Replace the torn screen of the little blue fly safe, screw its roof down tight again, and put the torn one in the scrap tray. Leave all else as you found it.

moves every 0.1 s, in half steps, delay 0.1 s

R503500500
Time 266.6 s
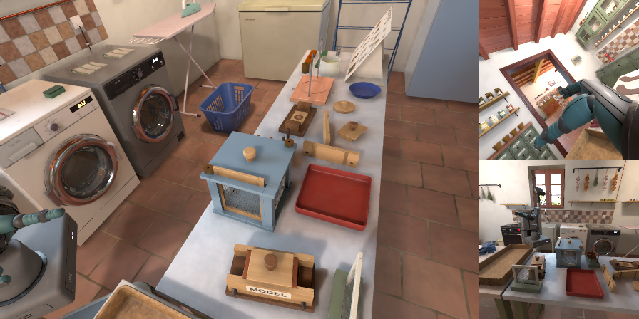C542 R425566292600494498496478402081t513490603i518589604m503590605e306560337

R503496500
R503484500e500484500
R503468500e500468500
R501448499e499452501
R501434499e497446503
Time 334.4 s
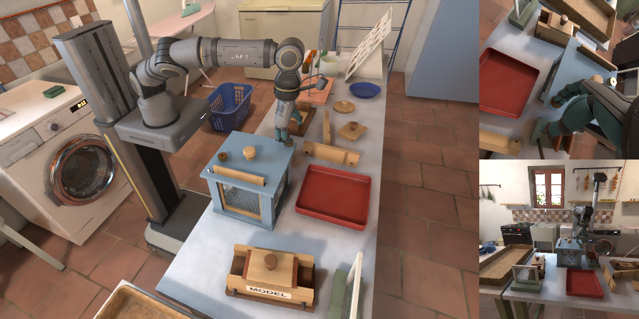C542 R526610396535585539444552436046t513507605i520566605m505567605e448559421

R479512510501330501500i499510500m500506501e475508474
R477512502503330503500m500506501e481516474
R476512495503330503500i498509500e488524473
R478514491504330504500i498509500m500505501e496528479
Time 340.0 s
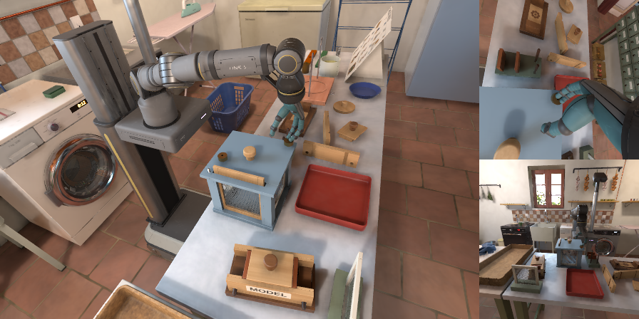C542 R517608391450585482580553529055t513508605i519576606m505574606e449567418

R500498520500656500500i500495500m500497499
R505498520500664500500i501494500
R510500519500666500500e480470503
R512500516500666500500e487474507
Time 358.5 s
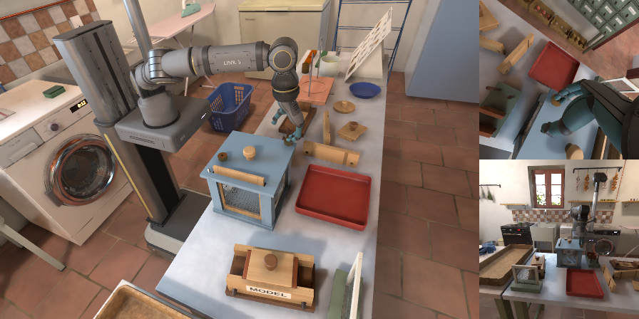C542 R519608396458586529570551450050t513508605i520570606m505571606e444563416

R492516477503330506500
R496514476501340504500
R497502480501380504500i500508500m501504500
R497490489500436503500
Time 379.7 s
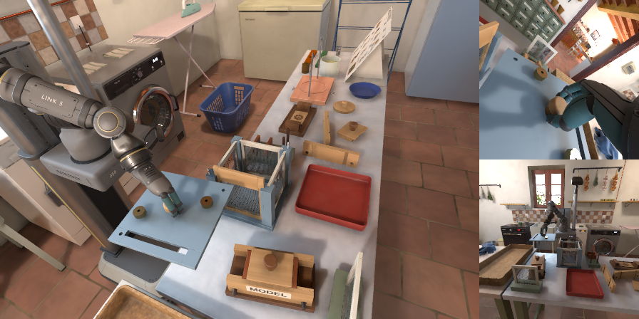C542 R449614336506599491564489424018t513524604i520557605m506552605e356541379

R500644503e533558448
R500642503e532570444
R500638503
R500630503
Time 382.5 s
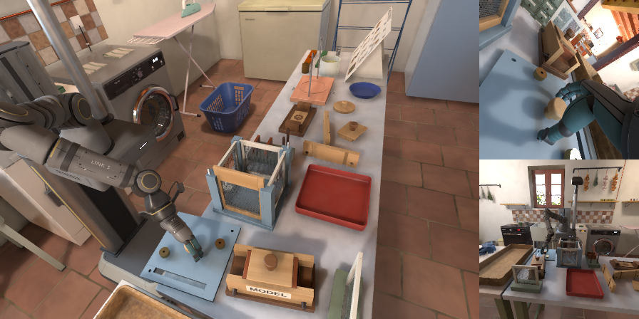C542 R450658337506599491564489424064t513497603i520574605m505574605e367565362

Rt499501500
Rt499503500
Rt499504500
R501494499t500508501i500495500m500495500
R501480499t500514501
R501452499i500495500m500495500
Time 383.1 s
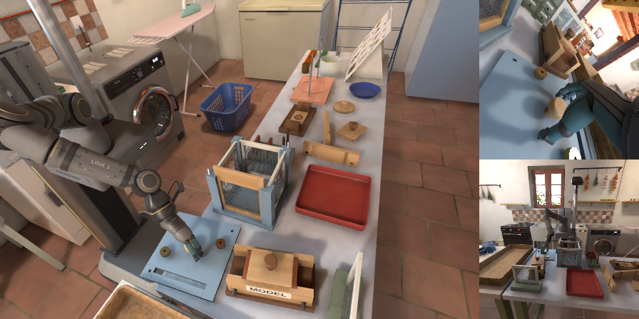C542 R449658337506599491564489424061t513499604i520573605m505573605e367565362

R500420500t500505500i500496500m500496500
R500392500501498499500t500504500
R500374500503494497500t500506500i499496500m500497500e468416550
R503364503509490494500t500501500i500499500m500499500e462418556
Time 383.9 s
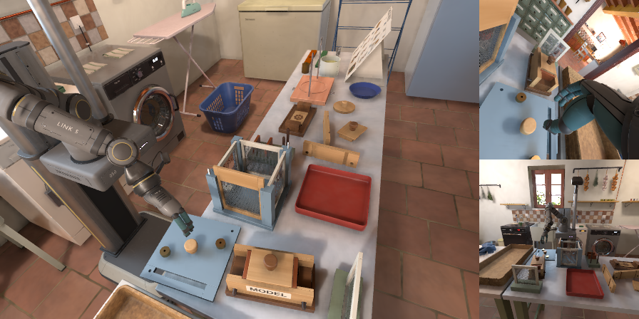C542 R450627338510599496569490428039t513514604i520565605m505565605e359546373

R548392567520476489500
R557414584521476490500
R563436600521478490500
R565460613521478490500e523514486
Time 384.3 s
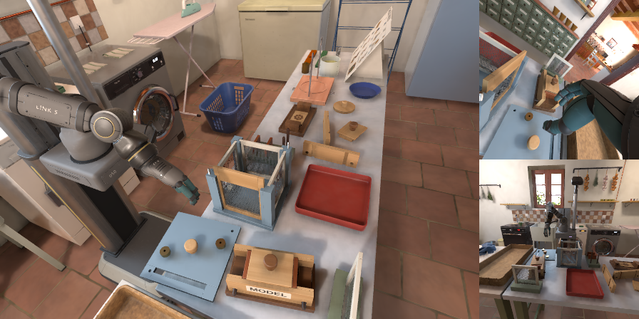C542 R457609347515598508577493437042t513512604i520567605m505567605e354545374

R563480620523478492500e530516488
R559494624523478492500e536516488
R553504627521478493500e538514491
R548514627521480493500e540512492
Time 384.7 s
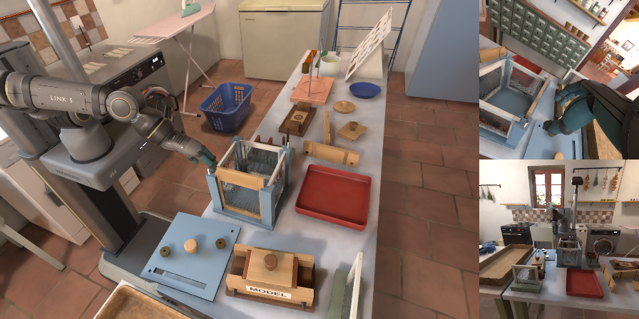C542 R467605365518596521584496445042t513512604i520567605m505567605e358547372

R540524622520480495500e541512494
R531532604520484495500e537514492
R520538575516486496500
R509534544511490497500
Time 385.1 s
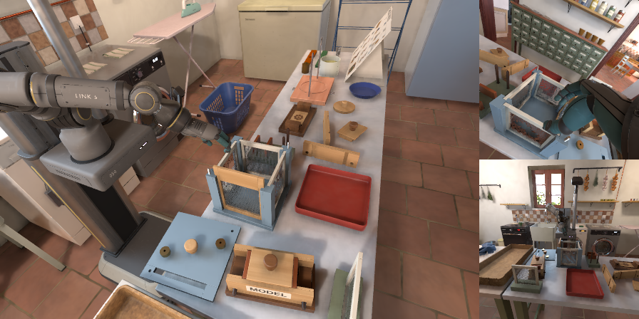C542 R474607385518593533589499455042t513512604i520567605m505567605e365549371

R505524520
hold
hold
hold
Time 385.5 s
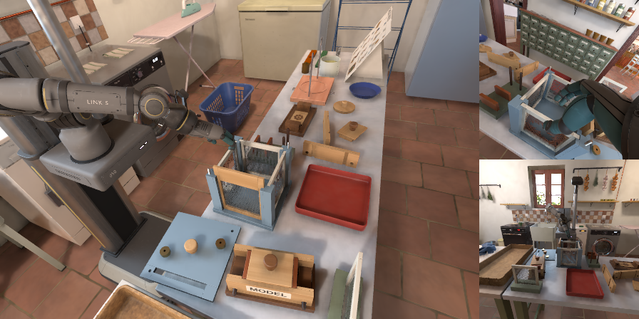C542 R475612391518591539591500458042t513512604i520567605m505567605e367551370

hold
hold
hold
R500498497
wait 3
R500516497t500503500i500497500m500497500
R500532497t500505500i500495500m500495500
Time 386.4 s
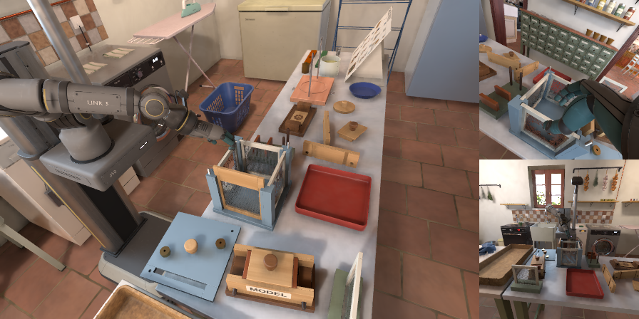C542 R476612391518591539591500458042t513512604i520567605m505567605e367551370

R500552497i500495500
R500562497t500505500i500495500m500495500
R500558497t500504500i500495500m500495500
R500546497t500504500i500495500m500495500
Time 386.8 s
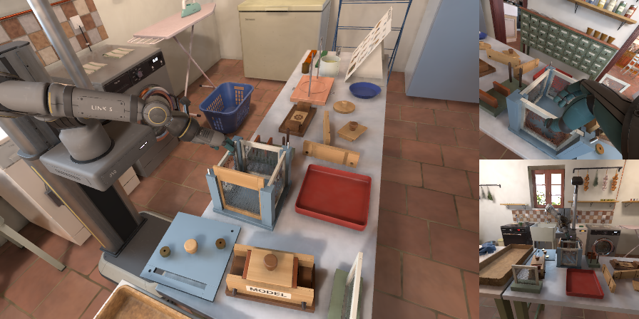C542 R476618390518590539591500458033t513517604i520562605m505562605e369552370

R501528499t500504500i500495500m500495500
R500514500t500504500i500495500m500495500
Rt500504500i500495500m500495500
Rt500504500i500495500m500495500
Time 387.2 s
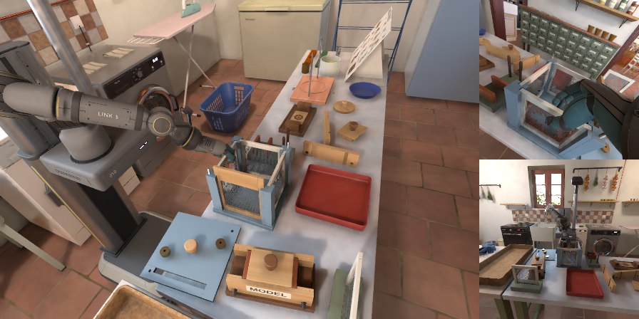C542 R476624390518590539591500458022t513521605i520556605m505556605e371552370

Rt500504500i500495500m500495500
Rt500504500i500495500m500495500
Rt500505500i500494500m500495500
Rt500505500i500494500m500495500
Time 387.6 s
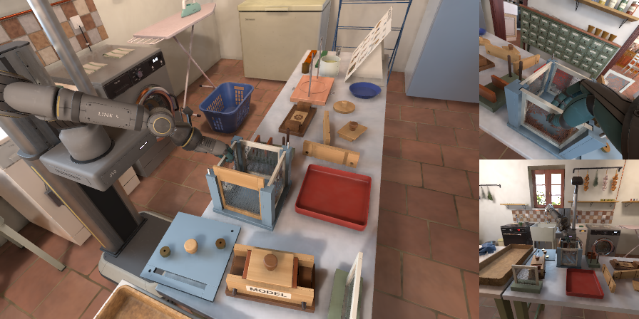C542 R476624390518591539591500458012t513526605i520550606m505550605e371552371

Rt500505500i500499500m501500500
Rt500505500m500501499
Rt500502499i499496499m500498499
Rt500506498i499492498m499494498
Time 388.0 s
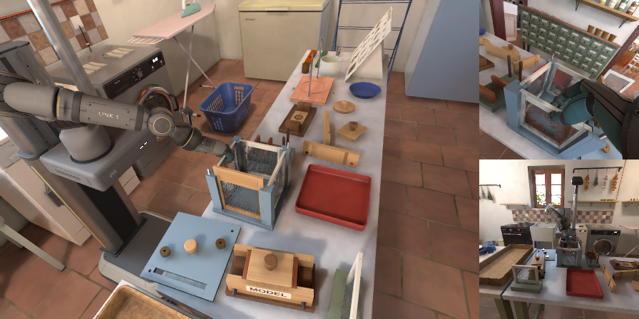C542 R476624390518591539591500458006t513530605i520548606m506549606e371552371

Rt501511496i498489497m499491497
Rt501513495i498490496
R499496499
R499482499t501514495m500494497
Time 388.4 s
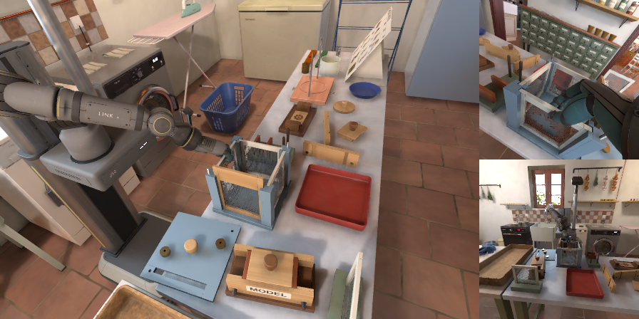C542 R476624390518591539591500458004t513530605i521546606m505546605e371552371

R499462499i498492497e486504494
R500436500e477502494
R501414499
R500398500
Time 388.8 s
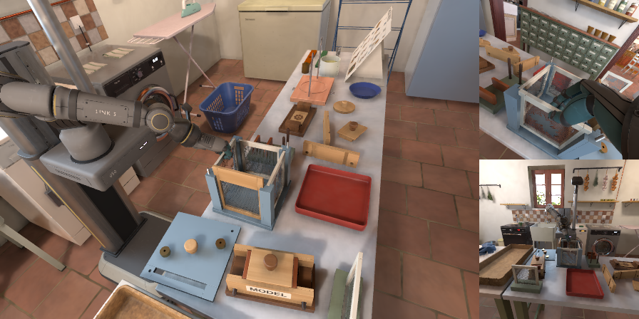C542 R476620390518591539591500458003t513530604i521546606m505546605e369552370

R500390500
R499388499
R500386500e486490505
R501386499e491492506
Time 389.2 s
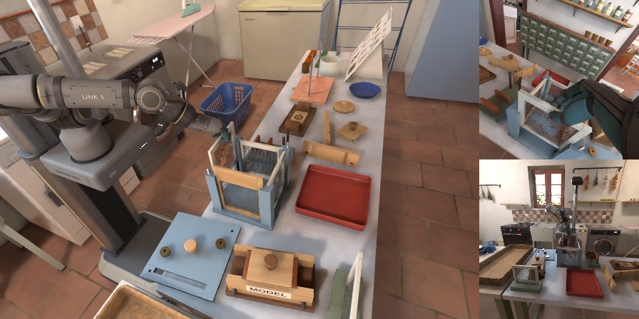C542 R476604390518591539591500458003t513530604i521546606m505546605e366550371

R500386500e497490508
R500390500e501488510
R500394500
R500410500
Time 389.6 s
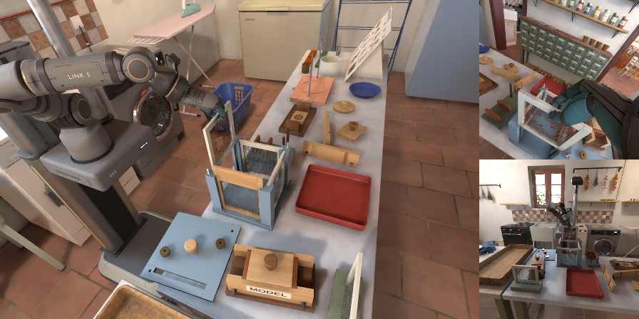C542 R476586390518591538591500458003t513530604i521546606m505546605e365549372

R500430500
R500456500
hold
hold
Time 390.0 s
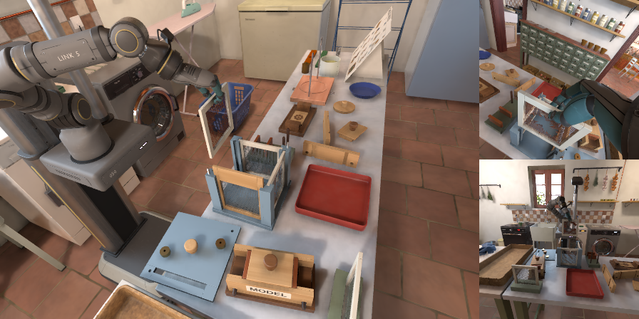C542 R476574390518591539591500458003t513530604i521546606m505546605e366547374

hold
hold
hold
B506504500
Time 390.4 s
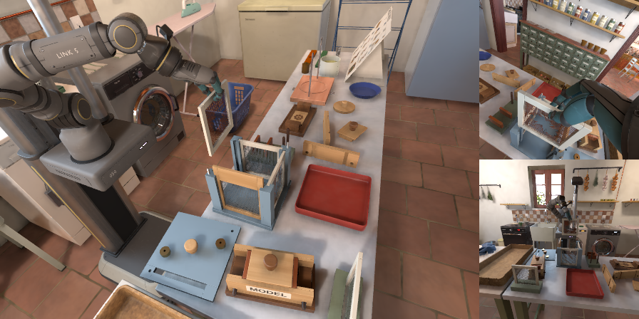C542 R476573390518591539591500458003t513530604i521546606m505546605e366546374

B516510500
B529518500
B539524500
B548529500
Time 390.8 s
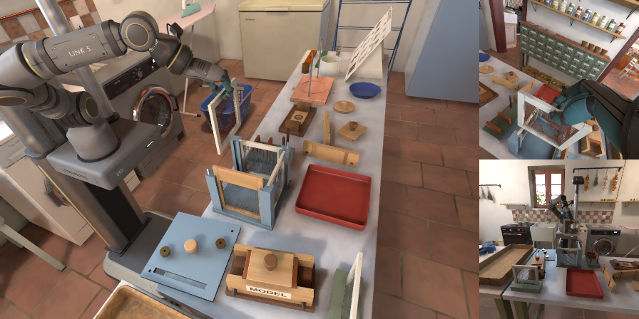C542 R484573391518590539591500458003t513530604i521546606m505546605e372546375

B554533500
Rt502514495m500495498 B558535500
B558536500
B556534500
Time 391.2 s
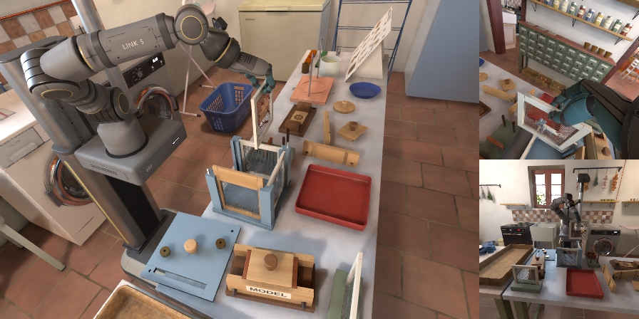C542 R509573394518591539591500458003t513530604i521546606m505546605e396546377

B550530499
B542525499
B532520500
B521513500
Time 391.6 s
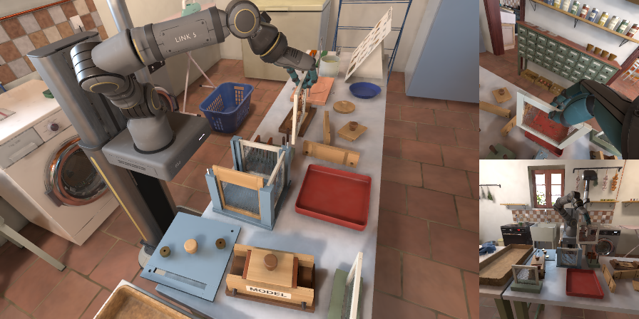C542 R532573396517591539591500458003t513530604i521546606m505547605e420546380

B510506500
B511506500
B523511500
B537518500
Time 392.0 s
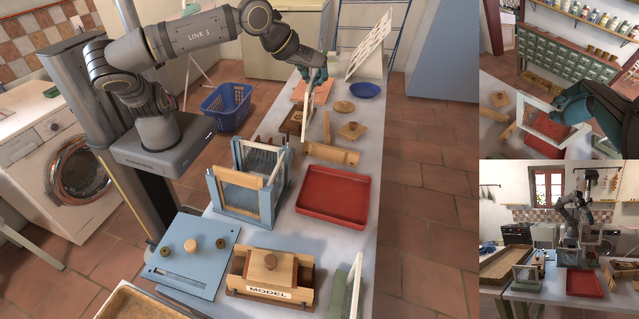C542 R537572397518590539591500458003t513530604i521546606m505547606e427546381

B542521500
B538519500
B525513500
hold
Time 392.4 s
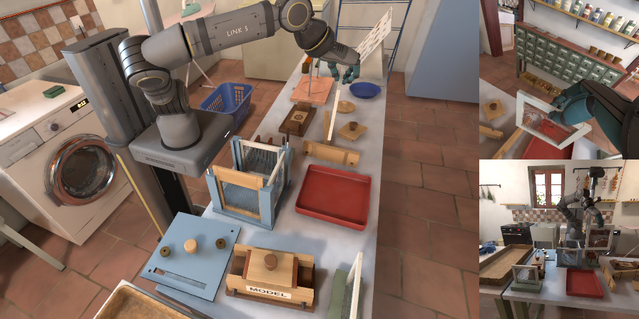C542 R556573397517591539591500458003t513530604i521546606m505547606e444546381

hold
hold
hold
hold
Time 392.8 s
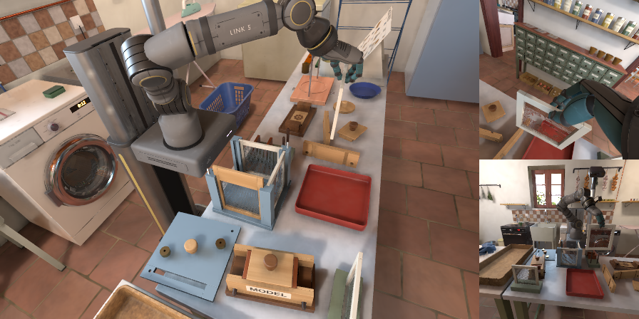C542 R556573397518591539591500458003t513530604i521546606m505547606e447546381

hold
hold
R501500499500510500500
R504500499500522500500
R506500500500536500500t503514495
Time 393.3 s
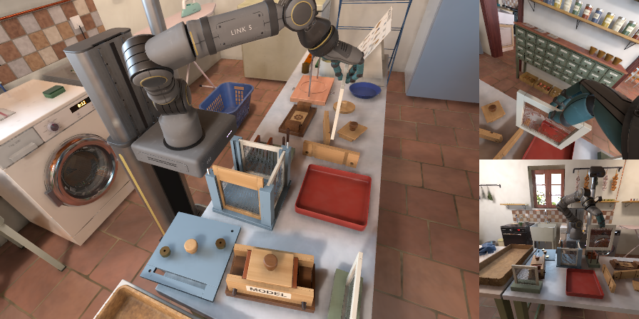C542 R557573397518590539591500458003t513530604i521546606m505547606e446546382

R507498502500544500500
R510498502500548500500
R510500502500550500500
R511500503500552500500
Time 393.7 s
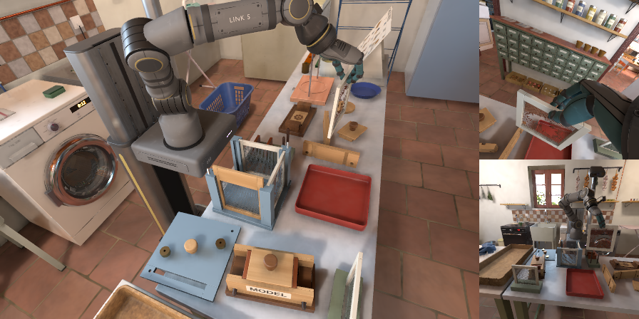C542 R558573397525591534580500440003t513530604i521546606m505547606e446540389

R511500503500552500500e517464567
R510500502500552500500
R510500502500552500500
R510500502500552500500
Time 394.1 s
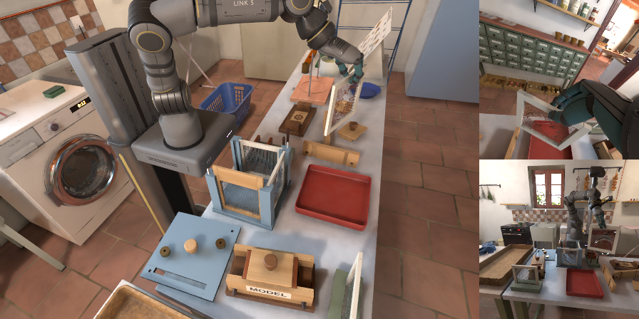C542 R560573398533591526560501420003t513530604i521546606m505547606e448533399

R510498502499552499500
R510500502499552499500
R511500500499552499500
R510502502500552500500
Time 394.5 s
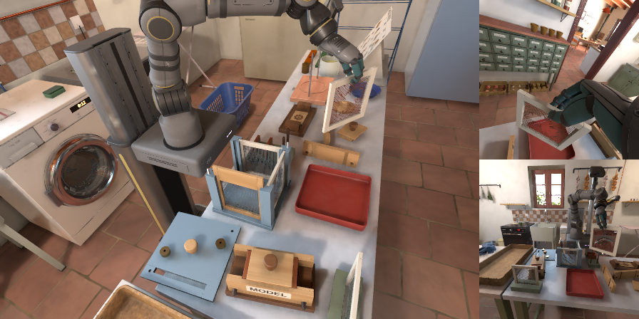C542 R562573398540591516536500407003t513530604i521546606m505547606e453531407

R513502502500552500500
R511504503500550500500
R511504503500550500500
R510506502499550501500
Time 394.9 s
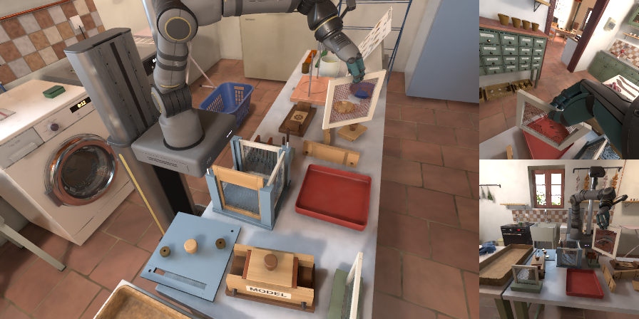C542 R564574398542590504509501400003t513530604i521546606m505547606e461533409

R510506502499552501500
R510508502499552501500
R507510502500552500500
R504518501500548500500
